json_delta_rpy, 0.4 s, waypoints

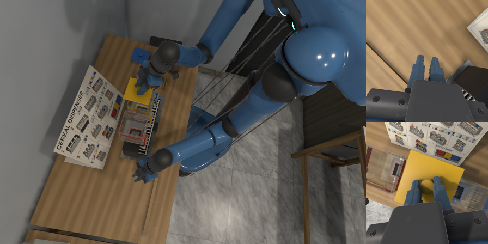R 459 65 387, 43 12 -90, 27 -96 0, 24. L 468 384 143, 46 20 -87, 40 -92 0, 14. Base. Camera 450 506 1179, -19 -35 -92, -98 6 18

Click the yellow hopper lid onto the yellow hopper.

{"right": {"position": {"x": -8.2, "y": 11.2, "z": -19.9}, "rotation": {"roll": 0.2, "pitch": 0.2, "yaw": 0.1}, "grip": 0.00}, "left": {"position": {"x": 0.3, "y": -0.4, "z": 0.0}}}
